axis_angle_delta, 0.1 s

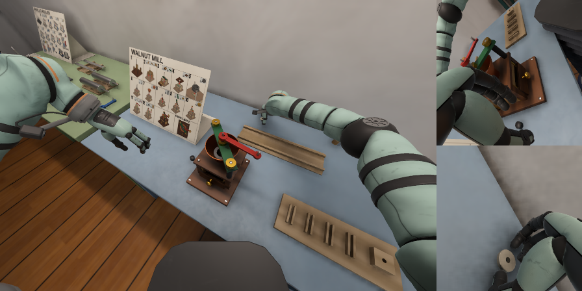R 721 -225 -2, 1 -1 -100, 99 -13 1, 20, tips 13 17 90, 14 63 91, 5 36 62. L 393 226 201, 0 0 -100, 9 100 0, 37, tips 13 -14 104, 18 -64 105, 4 -64 105. Base. Head 0 43. Camera 167 1 515, 60 0 -80, 0 -100 0

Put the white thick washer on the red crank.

right position: 0.0 0.1 -0.1; gripper: 2.0; thumb: 0.1 0.1 0.0; index: 0.0 -0.1 0.0; middle: 0.0 0.0 -0.1
left position: 0.0 0.0 0.0; gripper: 3.7; thumb: 0.0 0.1 0.0; index: 0.0 0.0 0.0; middle: 0.0 0.0 0.0
base: 0.0 0.0 0.0
